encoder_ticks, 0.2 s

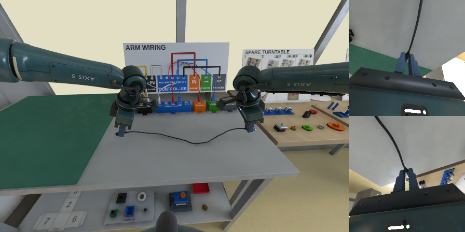R joints 120 45 -123 102 -88 92 -34, 470 -308 56, 4 -38 -92, 99 -9 8, 11. L joints 121 23 -122 98 -75 89 -19, 464 170 61, 4 38 -92, -99 -10 -9, 11. Torso joints 231. Base. Camera 116 -4 375, 81 -4 -59, -5 -100 0
3414,2562,653,3212,1048,3095,1667,11,3423,2309,665,3162,1191,3061,1834,11,231,0,0,2048

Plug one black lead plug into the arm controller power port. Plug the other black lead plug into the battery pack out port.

3453,2609,707,3168,1091,3073,1696,0,3459,2307,715,3118,1225,3024,1912,0,232,0,0,2048
